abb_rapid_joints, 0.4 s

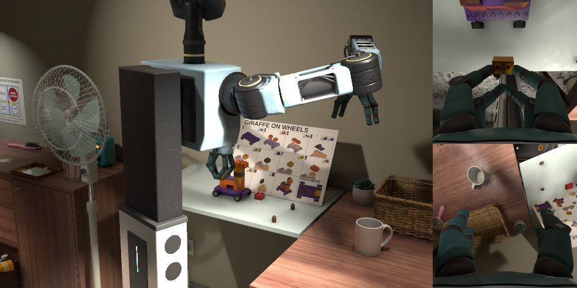R joints 112 52 -99 94 -76 98 132, 491 -256 387, 0 0 -100, 0 100 0, 112, tips 19 -66 131, 19 66 131, -19 66 131, -19 -66 131. L joints 80 58 -112 131 -109 71 4, 296 175 124, -10 -2 -99, 30 -96 -1, 25, tips 19 18 130, 19 -23 131, -19 -5 130, -19 5 130. Torso joints 765. Base. Camera -842 -1188 721, 61 75 -26, 77 -64 0
T_ROB_R: MoveAbsJ [112.5,52.3,-99.0,94.3,-75.7,97.8,131.9], vmax, fine, tool0;
T_ROB_R: g_MoveTo 111.7;
T_ROB_R: Set_thumb [18.6,-65.8,131.2];
T_ROB_R: Set_index [18.6,65.7,131.2];
T_ROB_R: Set_middle [-18.6,65.7,131.2];
T_ROB_R: Set_ring [-18.6,-65.7,131.2];
T_ROB_L: MoveAbsJ [80.3,57.7,-112.3,131.2,-109.1,71.2,4.1], vmax, fine, tool0;
T_ROB_L: g_MoveTo 24.7;
T_ROB_L: Set_thumb [18.9,17.5,129.6];
T_ROB_L: Set_index [18.6,-23.4,130.7];
T_ROB_L: Set_middle [-18.6,-4.7,129.7];
T_ROB_L: Set_ring [-18.6,4.7,129.8];
Set_torso [764.5];
Set_base [0.0,0.0,0.0];

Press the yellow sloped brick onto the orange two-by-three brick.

T_ROB_R: MoveAbsJ [112.4,52.4,-99.0,94.4,-75.8,97.7,131.9], vmax, fine, tool0;
T_ROB_L: MoveAbsJ [82.8,53.3,-103.1,127.8,-100.7,74.4,42.9], vmax, fine, tool0;
T_ROB_L: g_MoveTo 9.7;
T_ROB_L: Set_thumb [18.8,-6.9,117.6];
T_ROB_L: Set_index [18.6,16.3,108.9];
T_ROB_L: Set_middle [-18.6,28.4,103.4];
T_ROB_L: Set_ring [-18.6,-28.4,103.4];
Set_base [0.2,0.0,0.0];
